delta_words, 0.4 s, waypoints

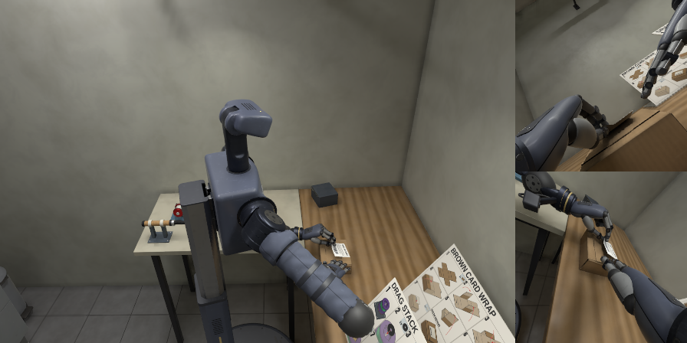R 217 1135 962, 6 99 9, 50 -11 86, 30, tips 55 104 75, 27 144 97, 4 154 102, -18 145 98, -40 123 85. L 263 1110 1162, 82 54 -20, -52 84 13, 0, tips 16 -43 124, 22 -54 125, 5 -50 124, -10 -43 56, -22 -41 51. Base. Camera 1192, -3 52 85, 100 6 0

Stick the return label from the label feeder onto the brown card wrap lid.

R right 8 down 16 away 69 tipaway 6 tipright 4 close 1t500501499i500500500r500500500l500500500 L left 3 down 2 away 2 cw 3t502469484i497518491m500516490r500501501l501501501 B500500500
